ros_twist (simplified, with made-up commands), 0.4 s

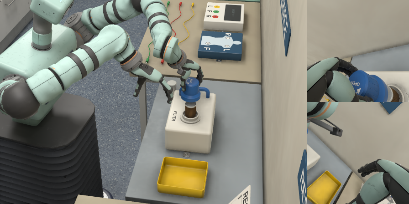R 540 -165 335, 0 0 -100, 100 9 0, 81, tips 13 -10 103, 18 89 104, 3 90 105. L 593 72 227, 0 0 -100, -56 -83 0, 47, tips 12 -9 104, 18 -69 105, 4 -69 105. Base. Camera 896 -1145 1091, -27 75 -60, 95 33 -2

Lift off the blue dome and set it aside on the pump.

right_twist: {linear: {x: 0.000, y: 0.003, z: 0.000}, angular: {x: 0.00, y: 0.00, z: 0.00}}
right_gripper: {position: 0.081}
right_thumb: {thumb_x: 0.000, thumb_y: 0.000, thumb_z: 0.000}
right_index: {index_x: 0.000, index_y: 0.000, index_z: 0.000}
right_middle: {middle_x: 0.000, middle_y: 0.000, middle_z: 0.000}
left_twist: {linear: {x: -0.023, y: 0.132, z: -0.055}, angular: {x: 0.00, y: 0.00, z: -0.67}}
left_gripper: {position: 0.032}
left_thumb: {thumb_x: 0.000, thumb_y: 0.000, thumb_z: 0.000}
left_index: {index_x: 0.000, index_y: 0.000, index_z: 0.000}
left_middle: {middle_x: 0.000, middle_y: 0.000, middle_z: 0.000}
cmd_vel: {linear: {x: 0.000, y: 0.000}, angular: {z: 0.000}}
